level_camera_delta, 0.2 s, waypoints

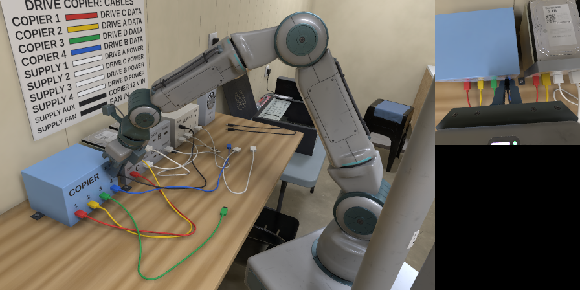R -239 458 692, -42 88 21, 43 -1 90, 10. Base. Camera 548, 3 47 88, 100 -6 0

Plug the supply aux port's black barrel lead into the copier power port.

R490500505500500501490 B500500500
